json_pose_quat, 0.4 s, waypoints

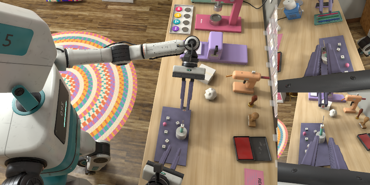R 507 -99 176, 41 77 -50, 88 -47 0, 25. L 582 79 184, -22 -78 -58, -96 27 0, 13. Base. Camera 426 -428 1111, -3 55 -84, 99 -9 -9
{"right": {"position": [0.507, -0.099, 0.176], "rotation": [0.258, -0.742, -0.446, -0.429], "gripper": 0.025}, "left": {"position": [0.582, 0.079, 0.184], "rotation": [0.364, 0.536, -0.710, 0.277], "gripper": 0.013}, "base": [0.000, 0.000, 0.000]}

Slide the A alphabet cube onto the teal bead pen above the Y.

{"right": {"rotation": [0.259, -0.742, -0.446, -0.429]}, "left": {"position": [0.569, 0.037, 0.181], "rotation": [0.364, 0.537, -0.709, 0.277], "gripper": 0.000}}
